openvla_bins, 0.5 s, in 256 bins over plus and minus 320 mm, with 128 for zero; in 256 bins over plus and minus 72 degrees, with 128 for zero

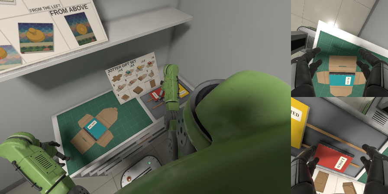R 156 -18 886, 0 57 82, -50 71 -50, 117, tips 18 -66 147, 18 66 147, -18 67 146, -18 -66 147. L -478 324 620, 0 57 82, -80 -49 34, 96, tips 18 56 147, 18 -56 147, -18 -56 147, -18 56 147. Base. Camera 1651, 0 -57 -82

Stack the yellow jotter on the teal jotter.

175 106 143 128 148 157 236 128 128 128 128 128 128 128 128 128 128 128 128 128 128 128 128 128 128 194 128 128 128 128 128 128 128 128 128 128 128 128 128 128 128
